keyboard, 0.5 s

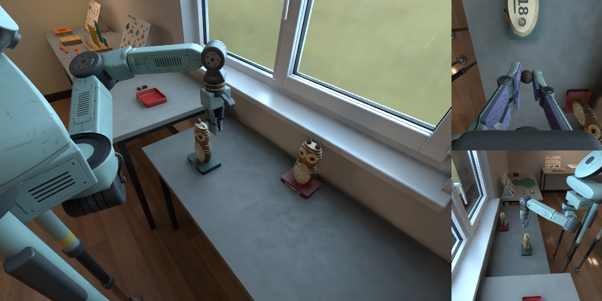R -29 459 649, 1 100 0, 79 0 61, 16. Base. Camera 697, 1 66 75, 100 -1 0

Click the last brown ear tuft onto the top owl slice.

> a43 r2 w48 x8
